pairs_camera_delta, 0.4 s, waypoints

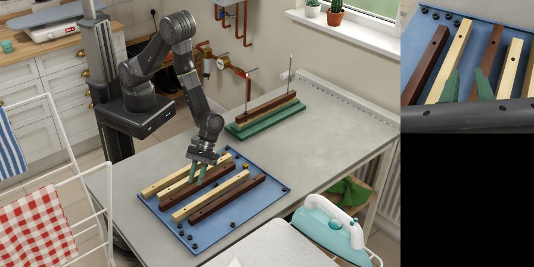R -19 174 1540, -28 96 -1, -89 -25 39, 24. Base. Camera 1146, -4 -80 -60

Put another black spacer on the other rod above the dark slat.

position x=-37 y=+97 z=-107 rotation rx=+0.3 ry=+11.1 rz=+8.5 | base forward=+0 left=+0 turn_left=+0.0
